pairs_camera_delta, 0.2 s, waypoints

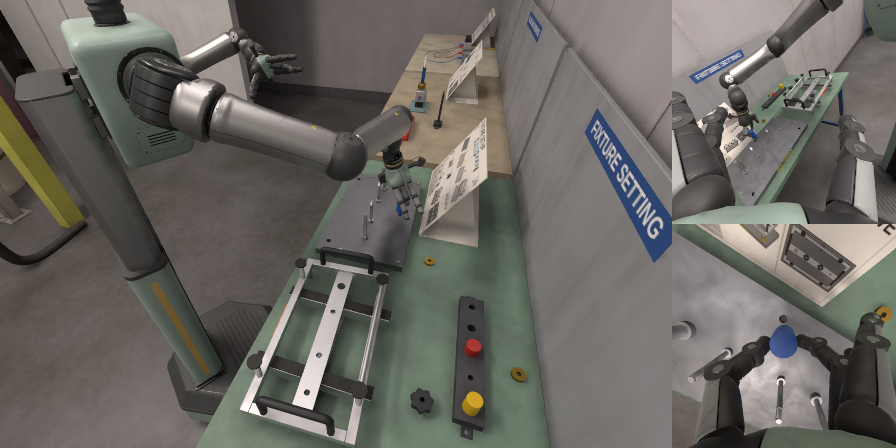R 221 -84 1093, 30 67 68, 29 62 -73, 26, tips 0 -23 144, 23 89 140, 0 20 146, -23 81 144. L -207 -456 1052, 39 70 -60, -85 52 7, 126, tips 0 76 145, 23 -103 129, 0 -74 147, -23 -103 129. Base. Camera 772, -2 -75 -66

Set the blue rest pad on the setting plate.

R: position x=-1 y=-1 z=-1 rotation rx=-0.1 ry=-0.1 rz=+0.1 grip=-15 thumb thumb_x=+0 thumb_y=+14 thumb_z=-5 index index_x=+0 index_y=+0 index_z=+0 middle middle_x=+0 middle_y=-23 middle_z=-9 ring ring_x=+0 ring_y=+0 ring_z=+0 | L: position x=+1 y=+0 z=+0 thumb thumb_x=+0 thumb_y=+0 thumb_z=+0 index index_x=+0 index_y=+0 index_z=+0 ring ring_x=+0 ring_y=+0 ring_z=+0 | base forward=+0 left=+0 turn_left=+0.0
